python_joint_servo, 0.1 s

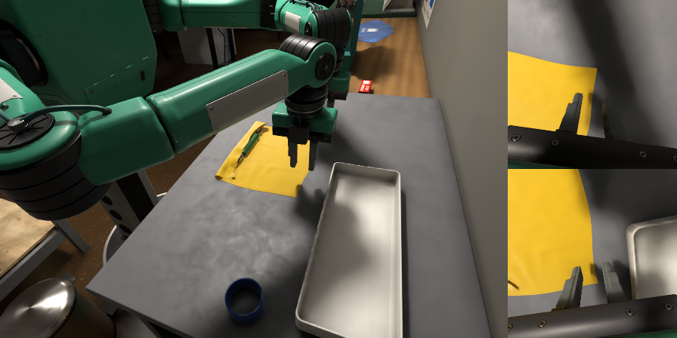R joints 84 21 -84 81 -96 93 -31, 658 -68 56, 0 0 -100, 100 1 0, 28. L joints 83 24 -82 82 84 -94 -32, 658 92 60, -1 -1 -100, 100 1 -1, 28. Torso joints 576. Camera 767 -495 417, -36 67 -65, 92 39 -10
right.servo_j([1.474, 0.371, -1.473, 1.415, -1.669, 1.618, -0.540])
right.gripper.move(0.028)
left.servo_j([1.457, 0.418, -1.433, 1.438, 1.465, -1.646, -0.550])
left.gripper.move(0.028)
torso.move(0.576)

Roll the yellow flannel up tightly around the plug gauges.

right.servo_j([1.468, 0.373, -1.474, 1.414, -1.668, 1.616, -0.543])
left.servo_j([1.451, 0.413, -1.435, 1.431, 1.464, -1.645, -0.552])
